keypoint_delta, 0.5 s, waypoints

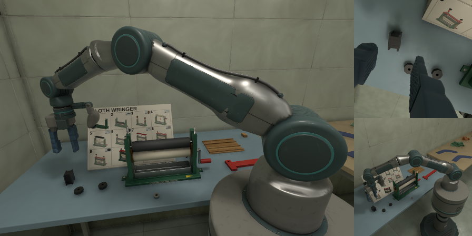R -424 324 589, 2 100 -1, 98 -1 21, 49. Base. Camera 481, -1 33 95, 100 2 0

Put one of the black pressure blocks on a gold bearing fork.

R476581494500499493495501510
